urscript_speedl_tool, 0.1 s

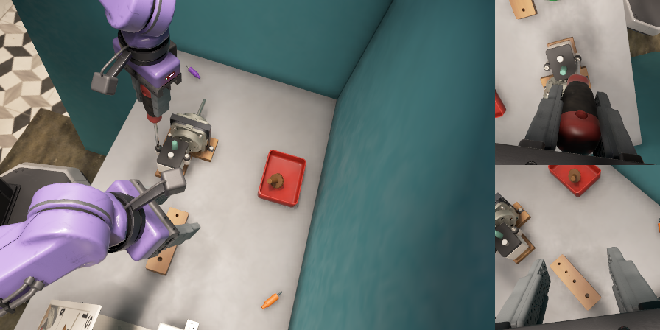R -35 561 198, 45 81 38, 65 0 -76, 60. L -91 553 398, -1 100 0, -75 0 66, 32. Camera 788, 12 88 45, 99 -13 0

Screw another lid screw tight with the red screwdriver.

speedl(in_tool([0.000, 0.000, 0.000, 0.00, 0.00, 0.00]), a=5) # right
rq_move(92) # right
speedl(in_tool([0.001, 0.008, 0.027, -0.05, 0.05, 0.31]), a=5) # left
rq_move(252) # left
